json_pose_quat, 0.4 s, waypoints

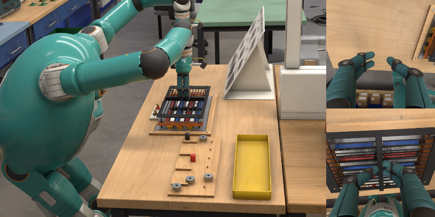R 466 -38 73, -1 -6 -100, -8 -100 6, 6, tips 0 -12 145, 12 11 146, -12 11 147. L 448 294 127, -1 0 -100, -7 -100 0, 27, tips 0 23 146, 12 -21 147, -12 -22 146. Base. Camera 576 -1830 779, -10 92 -39, 100 8 -6
{"right": {"position": [0.466, -0.038, 0.073], "rotation": [0.028, 0.999, -0.039, -0.002], "gripper": 0.006, "thumb": [0.000, -0.012, 0.145], "index": [0.012, 0.011, 0.146], "middle": [-0.012, 0.011, 0.147]}, "left": {"position": [0.448, 0.294, 0.127], "rotation": [0.001, -0.999, 0.033, 0.004], "gripper": 0.027, "thumb": [0.000, 0.023, 0.146], "index": [0.012, -0.021, 0.147], "middle": [-0.012, -0.022, 0.146]}, "base": [0.000, 0.000, 0.000]}

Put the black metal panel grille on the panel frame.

{"right": {"position": [0.464, -0.037, 0.068], "rotation": [0.028, 0.999, -0.035, -0.002], "gripper": 0.000, "thumb": [0.000, 0.008, 0.134], "index": [0.012, -0.006, 0.139], "middle": [-0.012, -0.006, 0.138]}, "left": {"gripper": 0.028, "index": [0.012, -0.022, 0.147]}}
